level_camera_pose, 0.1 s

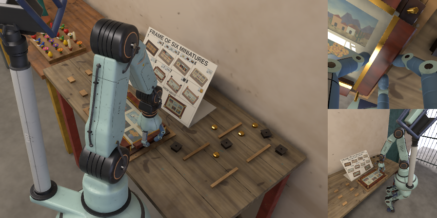R -45 1036 912, -1 100 2, 61 2 -80, 37, tips 0 -30 147, 20 14 146, -21 14 146. Base. Camera 1075, 1 69 72, 100 -1 0
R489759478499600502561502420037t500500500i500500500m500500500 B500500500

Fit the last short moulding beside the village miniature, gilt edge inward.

R489759478499600501561502420022t500508498i498496499m501495499
